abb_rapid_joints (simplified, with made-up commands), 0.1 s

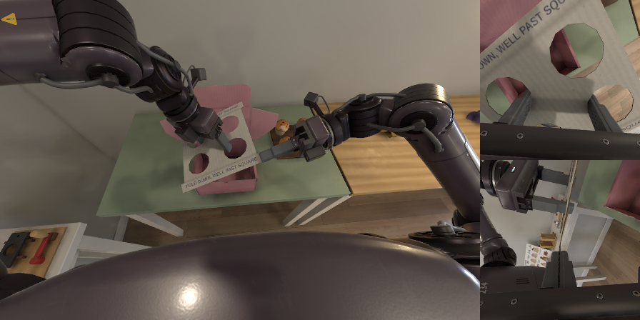R joints 13 63 3 136 -64 40 135, 319 -85 345, -13 93 -35, 31 -30 -90, 0. L joints 127 40 -106 123 -59 26 149, 397 34 305, 4 -34 -94, -54 -80 26, 75. Torso joints 798. Base. Head -6 57. Camera 124 -8 645, 53 -5 -84, -10 -100 0
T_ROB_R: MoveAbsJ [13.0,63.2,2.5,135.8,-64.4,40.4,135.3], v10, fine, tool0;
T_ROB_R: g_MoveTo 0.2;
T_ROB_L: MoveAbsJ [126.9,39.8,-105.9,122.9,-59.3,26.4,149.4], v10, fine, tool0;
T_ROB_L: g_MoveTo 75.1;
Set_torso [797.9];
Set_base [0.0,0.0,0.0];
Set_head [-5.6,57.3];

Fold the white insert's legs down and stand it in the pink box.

T_ROB_R: MoveAbsJ [11.7,65.3,2.3,135.9,-61.9,40.4,114.7], v100, fine, tool0;
T_ROB_R: g_MoveTo 0.1;
T_ROB_L: MoveAbsJ [126.8,39.9,-105.9,122.9,-59.2,26.6,149.1], v10, fine, tool0;
T_ROB_L: g_MoveTo 65.3;
Set_base [0.1,0.0,0.0];
